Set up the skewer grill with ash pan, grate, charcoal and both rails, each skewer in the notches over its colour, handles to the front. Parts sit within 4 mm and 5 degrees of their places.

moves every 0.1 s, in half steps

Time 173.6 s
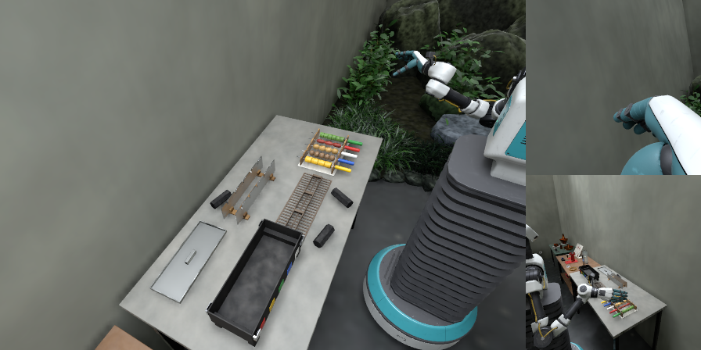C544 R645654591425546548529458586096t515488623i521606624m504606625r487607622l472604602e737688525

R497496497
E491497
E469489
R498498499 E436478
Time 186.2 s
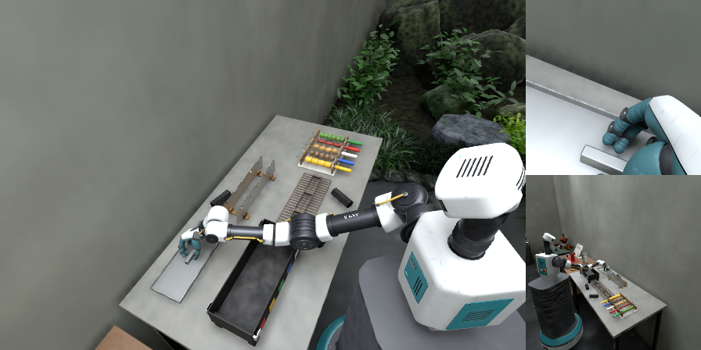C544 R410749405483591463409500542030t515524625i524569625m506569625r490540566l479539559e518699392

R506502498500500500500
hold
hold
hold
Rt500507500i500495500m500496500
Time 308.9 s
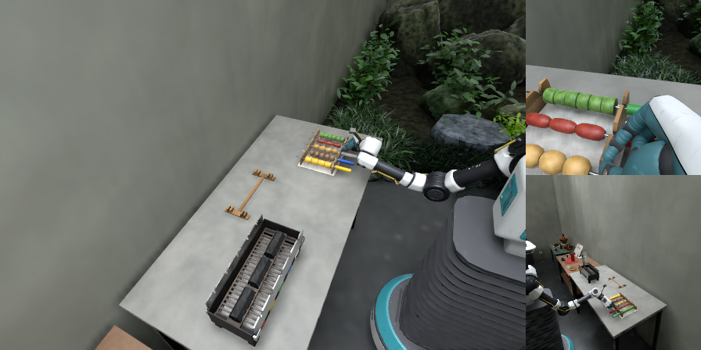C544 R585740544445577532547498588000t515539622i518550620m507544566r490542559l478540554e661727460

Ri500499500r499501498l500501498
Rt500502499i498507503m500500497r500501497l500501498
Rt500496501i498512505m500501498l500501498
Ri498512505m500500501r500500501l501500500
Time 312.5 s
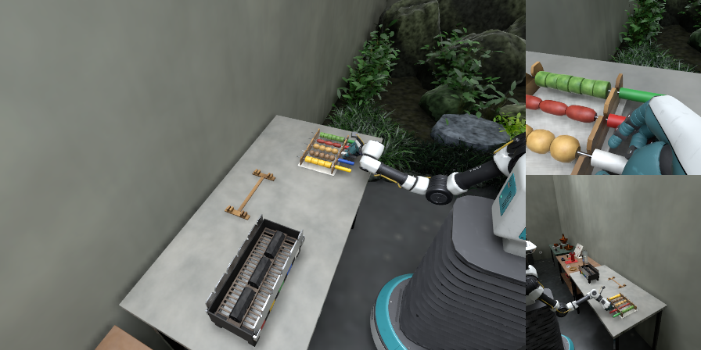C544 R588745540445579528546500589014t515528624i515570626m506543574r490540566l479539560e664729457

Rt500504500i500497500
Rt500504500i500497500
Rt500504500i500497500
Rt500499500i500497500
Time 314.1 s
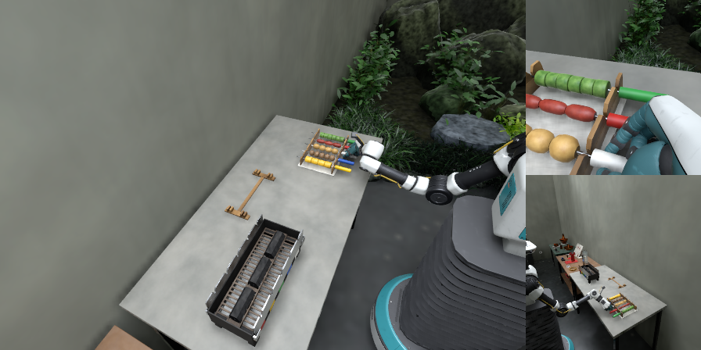C544 R588745540445579528546501589005t515531624i516559625m506544571r490540563l479539557e664729457

Ri502488496m500500497r500500497
Rt501512496i501491497l502499500
hold
hold
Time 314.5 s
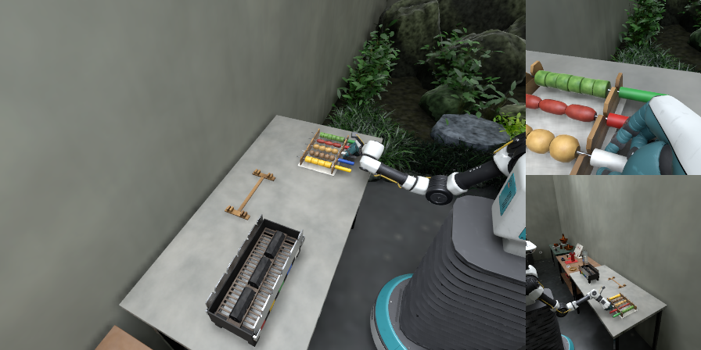C544 R588745540445579528546501589005t515532624i516559625m506544569r491540560l480539555e664729457

Rl501499501
Rl501499501
Rl501499501
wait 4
R501472498
R501448498
R499418497502506501500
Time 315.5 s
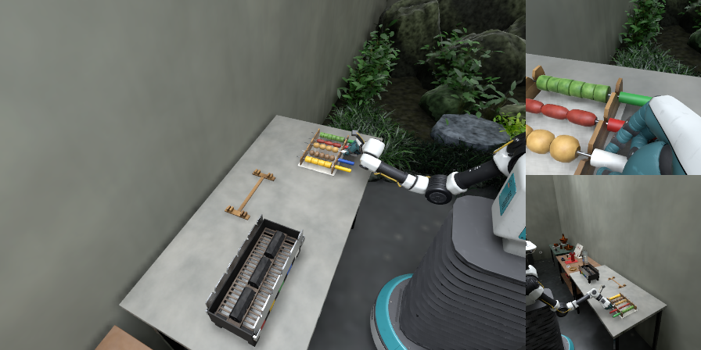C544 R588741540445579528546500589005t515532624i516559625m506544569r491540560l480537556e663729458

R496406494500512500500
R487402489500522500500
R480408486500532500500
R477420482500536500500
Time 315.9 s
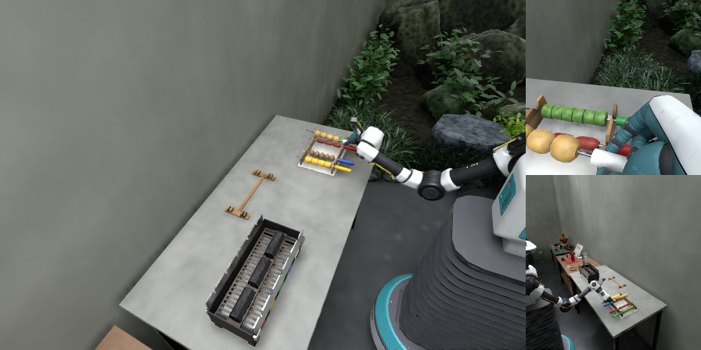C544 R586723539450579535558500582005t515532624i516559625m506544569r491540560l480537556e653722458

R476424484501538498500
R476426484501538498500
R474426483500536500500
R474430483502530501500
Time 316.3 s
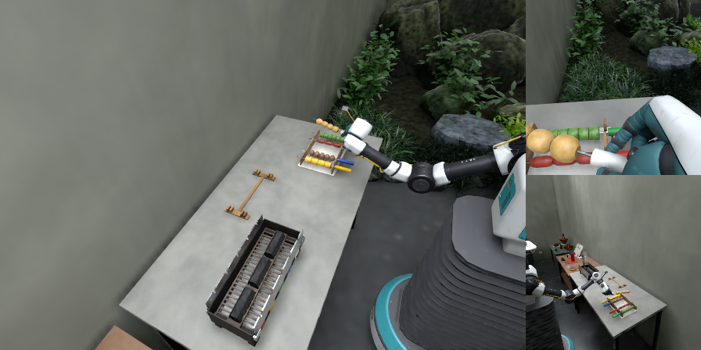C544 R581709537461579547577500564005t515532624i516559625m506544569r491540560l480537556e639708458

R480436486502522501500
R487458490500512500500
hold
hold
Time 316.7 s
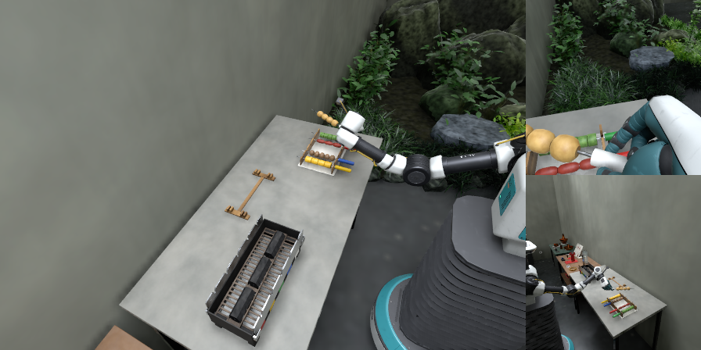C544 R578701535466579551583500556005t515532624i516559625m506544569r491540560l480537556e633700458

R503496499502500501500
hold
R501496496
B499502502
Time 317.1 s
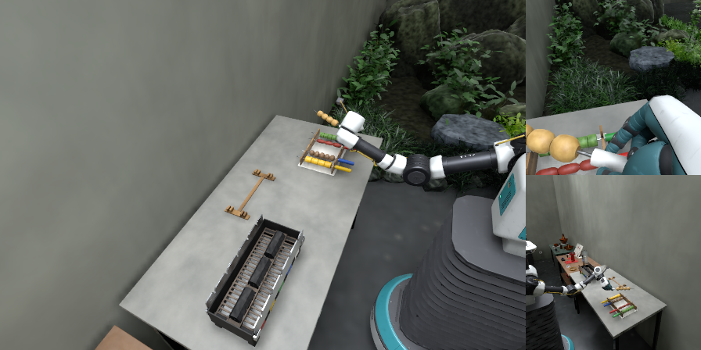C544 R578701536466579551583500556005t515532624i516559625m506544569r491540560l480537556e633700458

B498510510
B496521522
B494532534
B491541544
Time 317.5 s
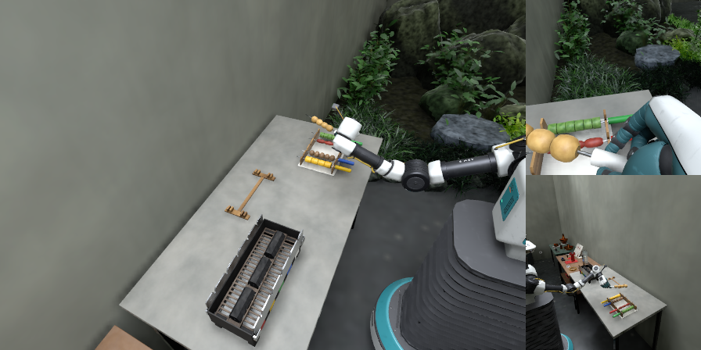C544 R568701522463579549580500560005t515532624i516559625m506544569r491540560l480537556e627700447

B489550553
B487556560
B485559564
B484561567
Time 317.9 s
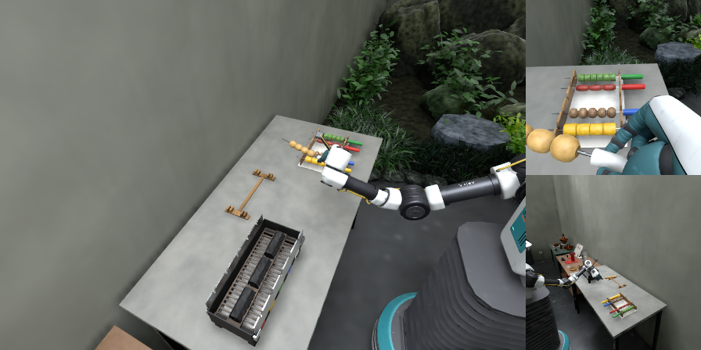C544 R543701477456579542568500573005t515532624i516559625m506544569r491540560l480537556e614700413

B485560566
B486558563
B487553558
B489546551
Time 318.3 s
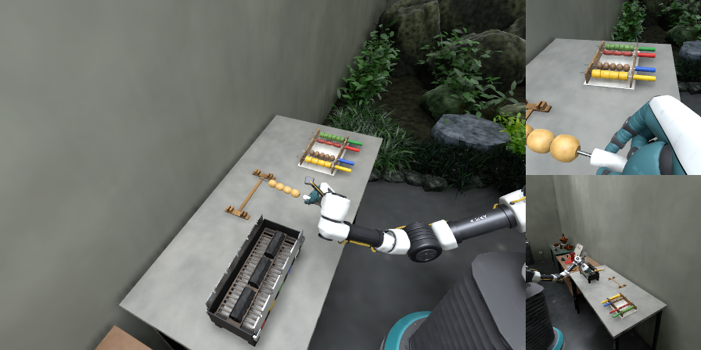C544 R525701424449579533554499584005t515532624i516559625m506544569r491540560l480537556e606700375

B491539543
B494530532
B496519520
B499508509
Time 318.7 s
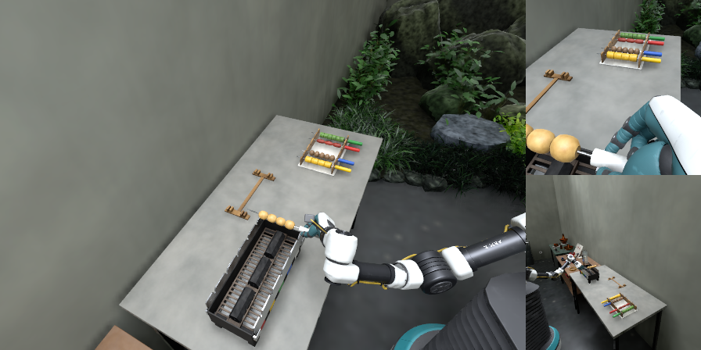C544 R519701394445579528545499589005t515532624i516559625m506544569r491540560l480537556e605700354

hold
hold
hold
hold
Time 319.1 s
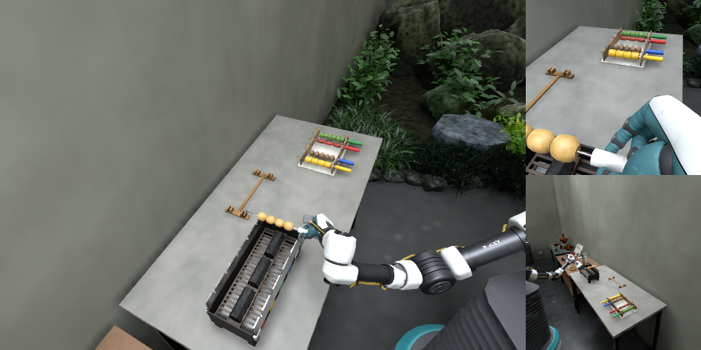C544 R518701395445579528545500589005t515532624i516559625m506544569r491540560l480537556e604700353

hold
hold
hold
hold
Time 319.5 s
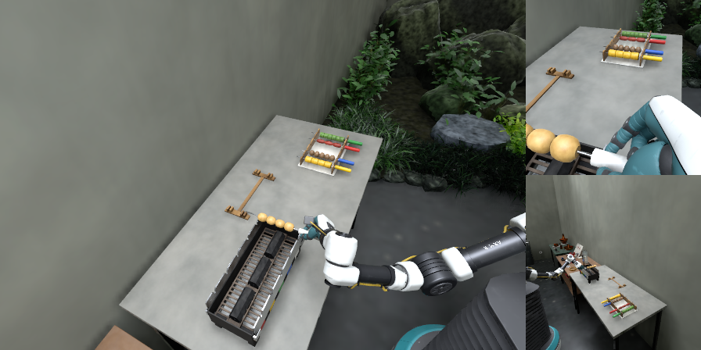C544 R519701394445579528545500589005t515532624i516559625m506544569r491540560l480537556e604700353

hold
hold
R504506499500500500500
R504516499499500498500
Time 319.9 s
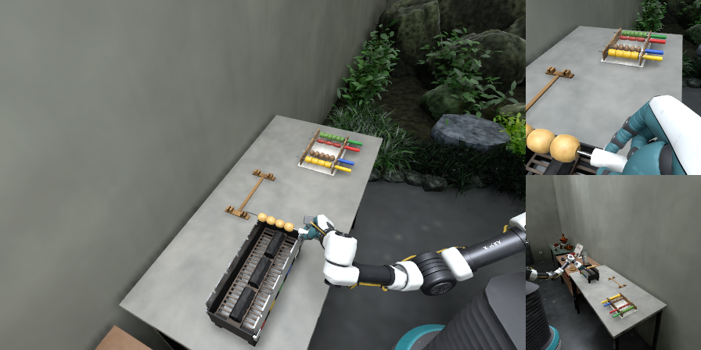C544 R519702394446579527545500589005t515532624i516559625m506544569r491540560l480537556e605700353

R506524501
R506524501499500498500
R506528501499500498500
R504528499
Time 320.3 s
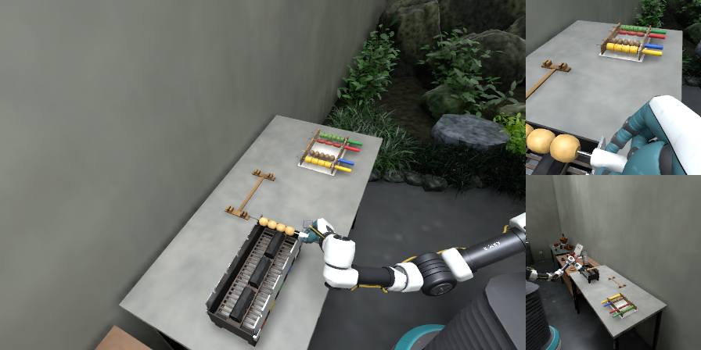C544 R519708394447581527545500589005t515532624i516559625m506544569r491540560l480537556e606703354

R503528497
R503528497500498500500
R503528497
R502528499500500500500
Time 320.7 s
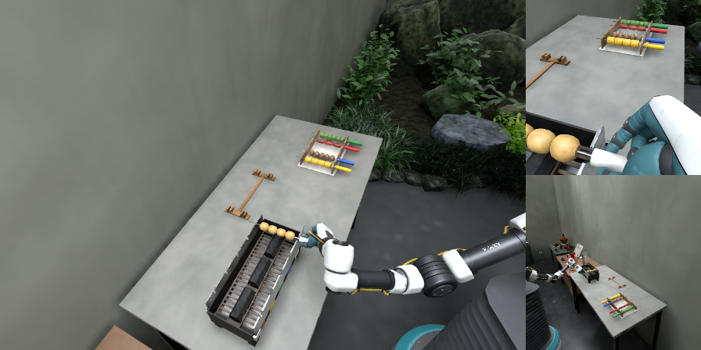C544 R519715394447581526544500590005t515532624i516559625m506544569r491540560l480537556e608705354

R502522499
R503520497
hold
R503502497
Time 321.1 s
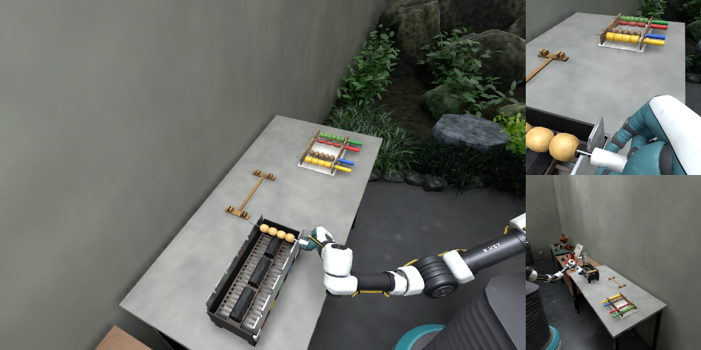C544 R519719394447581526544500590004t515532624i516559625m506544569r491540560l480537556e609707354

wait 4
R502496496
hold
hold
hold
Rt500508498i501493498l500499501
R502496499t500503499i500497499
Rt500499500i500501500l500501500
Rt500497500i500503500l500501499
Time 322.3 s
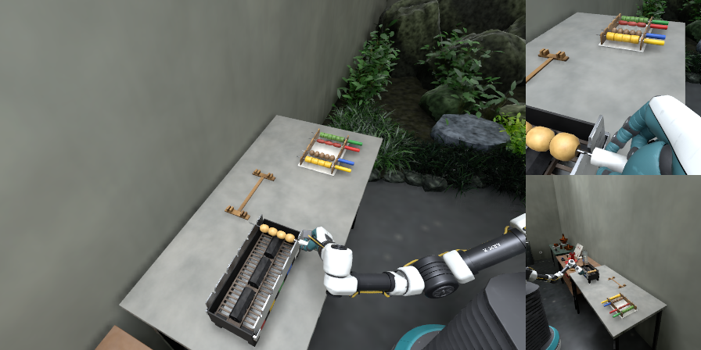C544 R519719394447581526544500590006t515531624i515561626m506544569r491540560l480537557e609707354

Rt500495500i499505500
Rt500491500i499510500m500500502r500500502l500500501
Rt500494500i499508500m500499503
Rm500499503
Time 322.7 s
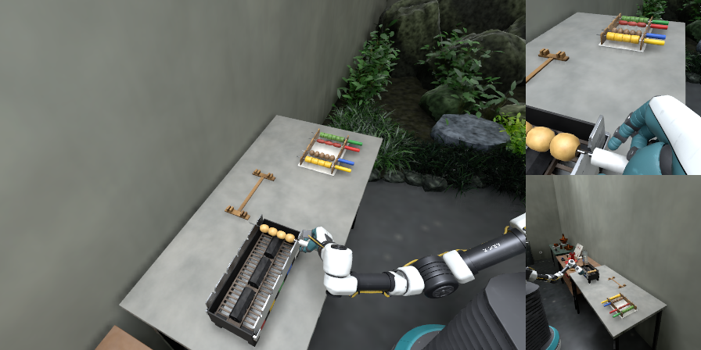C544 R519719394447581526544500590018t515524624i515569626m506543570r491540561l479537557e609707354

Ri500501500m500500502r500500502l500501501
Rm500500502
Rr500500502l500501501
Rm500501502r500500502
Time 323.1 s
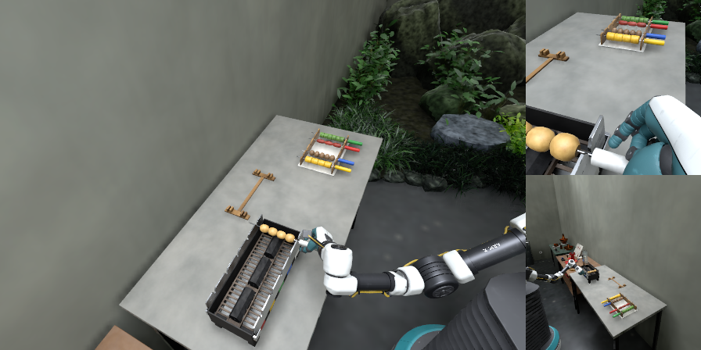C544 R519719394447581526544500590019t515523624i515571626m507543573r491540563l479538558e609707354

Rl500500501
Rr499500502l500500501
R503492497r499501502
R503472497r499501502
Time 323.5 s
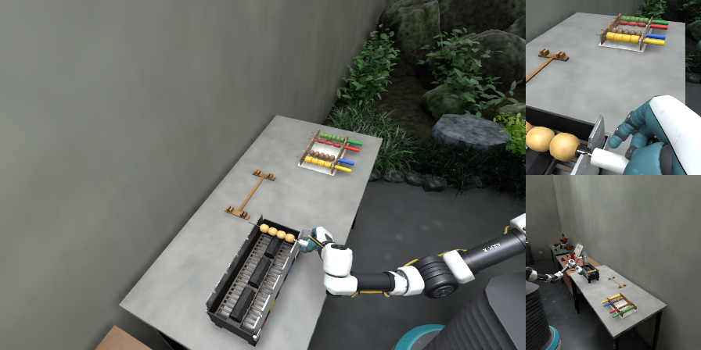C544 R519718394447581526544500590019t515523624i515571626m507544574r490540566l479539559e609707354

R504448502
R513430523
R526432548
R539460577r500500499
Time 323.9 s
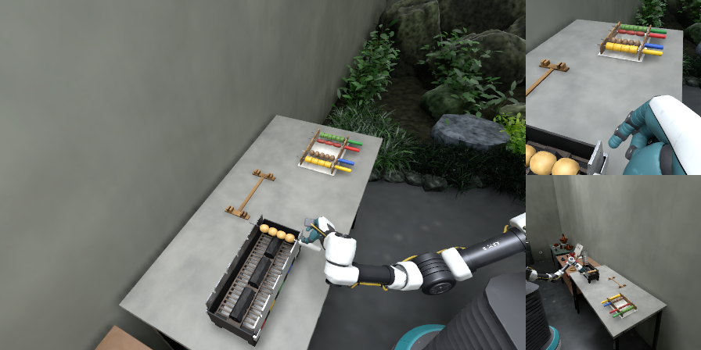C544 R521708398447581526544500590019t515523624i515571626m507544574r490540567l479539560e607705356

R548492595
R551512602
R552516602
R553516601501502502500
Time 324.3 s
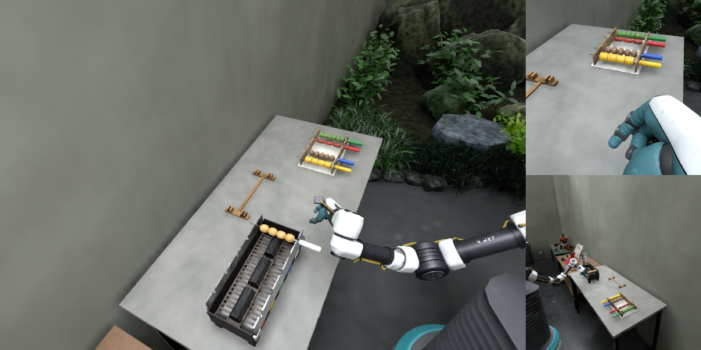C544 R531709418447581526544500590019t515523624i515571626m507544574r490540566l479539559e612712371

R552516600
R552516600
R551518602
R551518602
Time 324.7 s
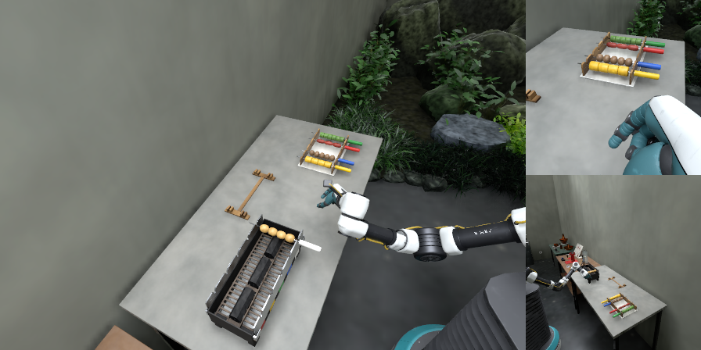C544 R541713439447580527545500589019t515523624i515571626m507544574r490540566l479539559e622717389

R550518601
R552516600501502502500
R552516600
R553516601
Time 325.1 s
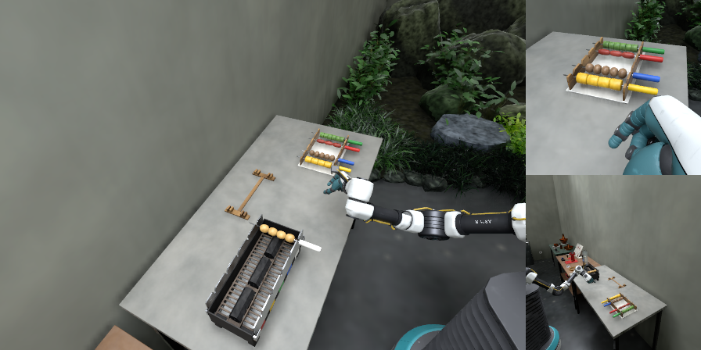C544 R550717459446580527545500589019t515523624i515571626m507544574r490540566l479539559e635716408

R553518601
R553516601
R551516602
R551516602501502502500
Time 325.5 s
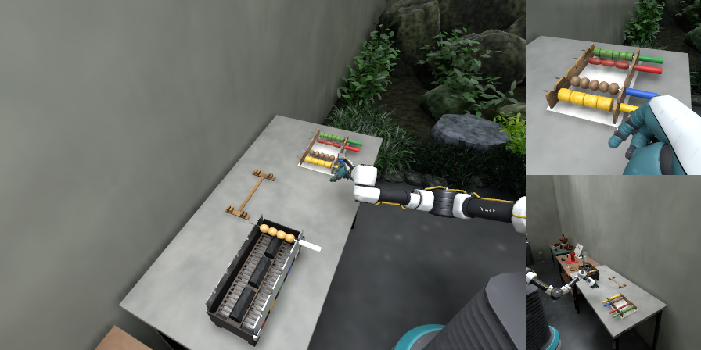C544 R560721480446580527545500589019t515523624i515571626m507544574r490540566l479539559e650708425

R553518601
R552516600
R552516600
R553516601
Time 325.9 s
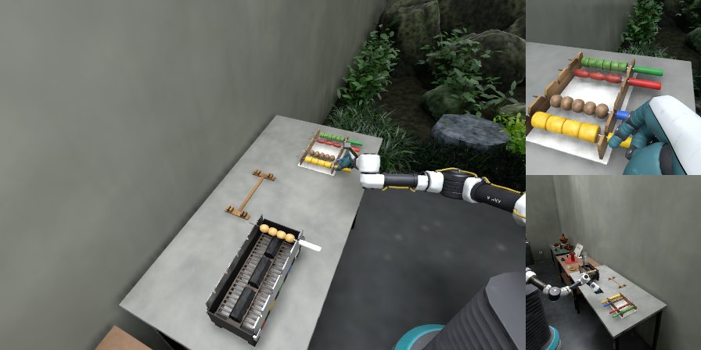C544 R570726501446579528546500589019t515523624i515571626m507544574r490540566l479539559e661696436

R552516600
R551516598
R548514592
R541512577503502500500
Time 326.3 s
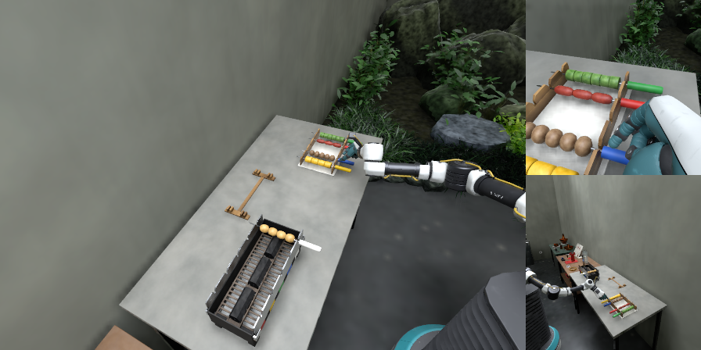C544 R580730521446579528546500589019t515523624i515571626m507544574r490540566l479539559e662691439

R531508555
R518506526
R508500507500500500500
hold
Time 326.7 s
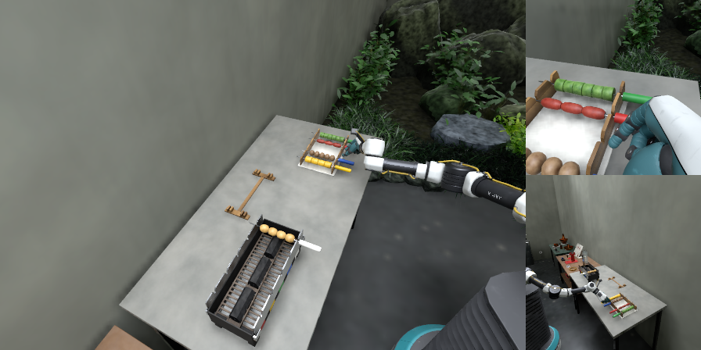C544 R583732529446579529547500589019t515523624i515571626m507544574r490540566l479539559e660692438

hold
hold
hold
R505494493
hold
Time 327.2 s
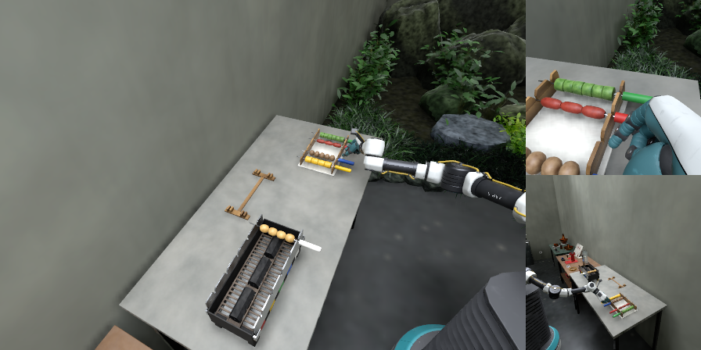C544 R583732529446579529547500588019t515523624i515571626m507544574r490540566l479539559e660692438

hold
hold
R495510494
R485526491501498502500
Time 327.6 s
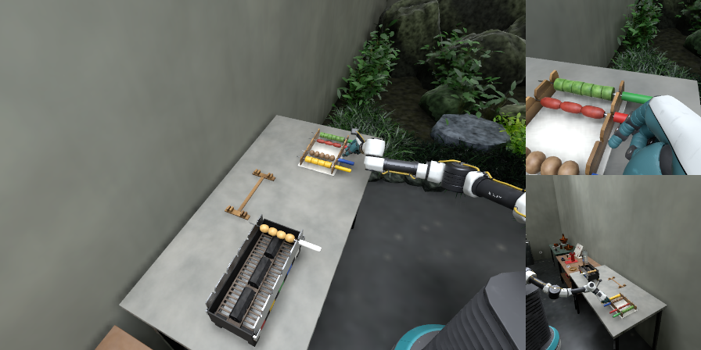C544 R583732529446579529547500588019t515523624i515571626m507544574r490540566l479539559e659693438

R487546490
R494546492
R502542496
R502530496
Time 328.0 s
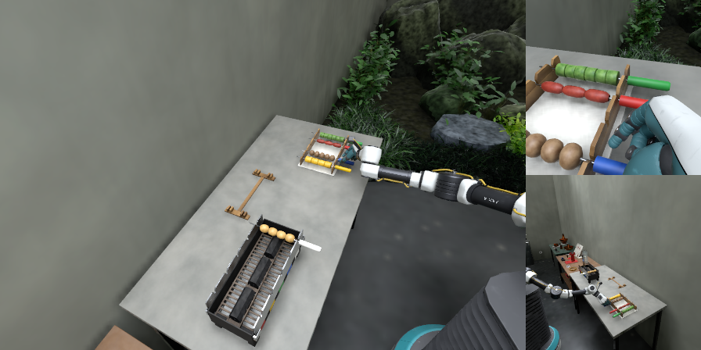C544 R581742528445579528546500589019t515523624i515571626m507544574r490540566l479539559e653699433

hold
R503502495
hold
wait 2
R503496497500498500500t500504501i500494500
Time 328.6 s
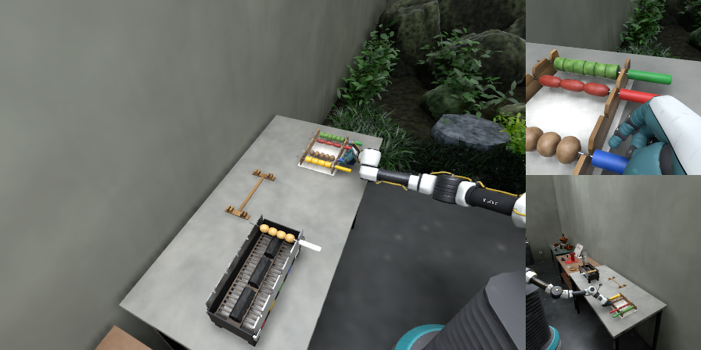C544 R581744528445579528546500589019t515523624i515571626m507544574r490540566l479539559e652700432

R503498497
Rt500504500i500494500
Rt500505500i500494500
R505496496t500505500i501494500
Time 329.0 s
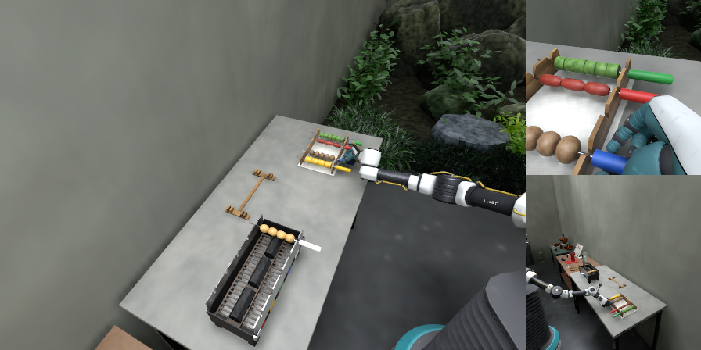C544 R581745528445579528545500589011t515528624i515563626m507544574r490540566l479539559e652700432

Rt500505500i501494500
R503496497500500500500t500505500i500497500
Rt500505498i500495498
Rt501511497i502489496m500500497r500500498l500501498
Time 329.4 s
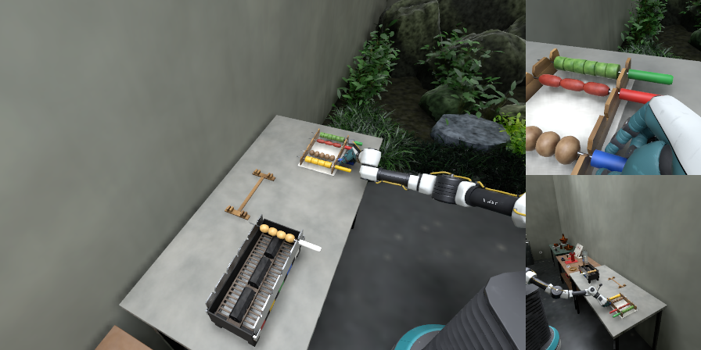C544 R581745528445579528545500589006t515531625i515560626m507544574r490540566l479539559e651700432

R503496495t502517494i503483493r500500497l501500497
Rt502517494i503483493m500500497l501501497
Rt501515495i502485495m500500497r500500497l501501497
Rt500509497i501490497m500500497r500500497
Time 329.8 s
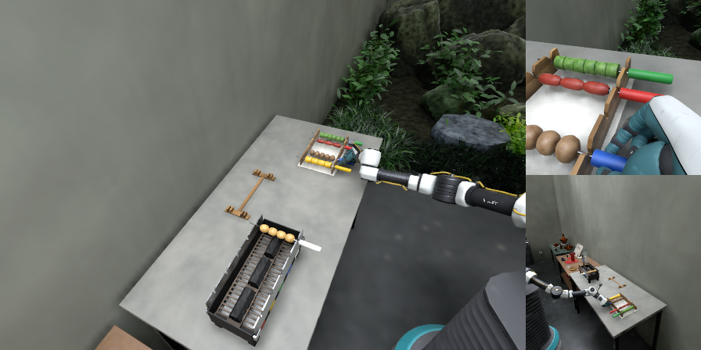C544 R581745528445579528545500589005t515532624i516559625m507544571r490540562l479540556e652700432

Ri502490497l502498500
Rl501499501
Rl501499501
Rl501499501
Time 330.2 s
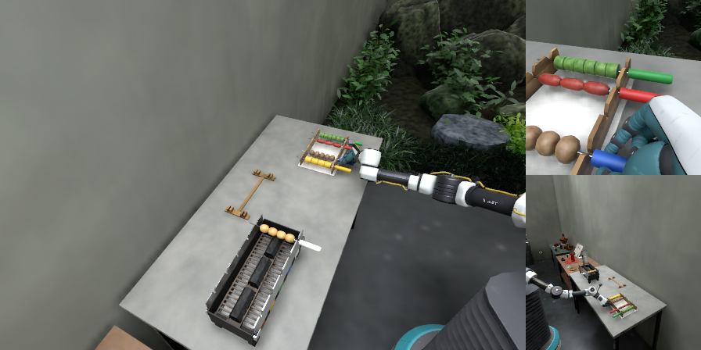C544 R581745528445579528545500589005t515532624i516559626m507544569r490540561l480538556e652700432

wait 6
R502468496
R501440494
R499412486
R493406469
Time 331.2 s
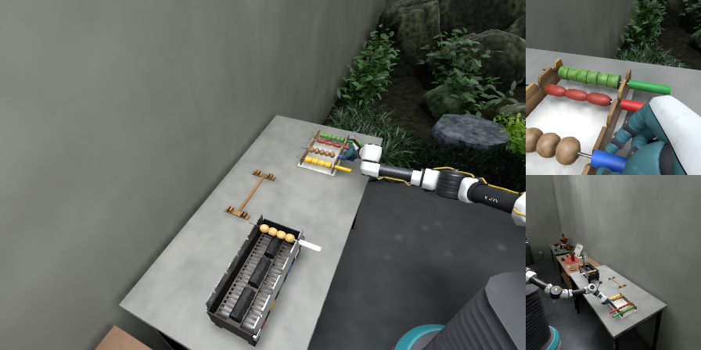C544 R580736527445579528545500589005t515531624i516559626m507544569r490540561l480538556e656696435

R477422439
R464448411
R455468393
R452472390
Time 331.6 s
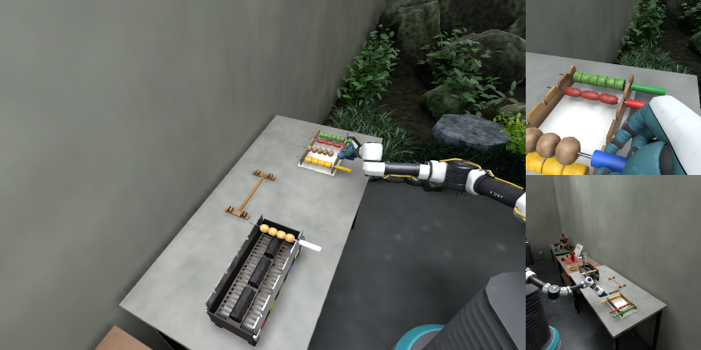C544 R574725512445579528545500589005t515531624i516559626m507544569r490540561l480538556e662691439

R451474391
R451474391
R451472391
R451472391500500500500
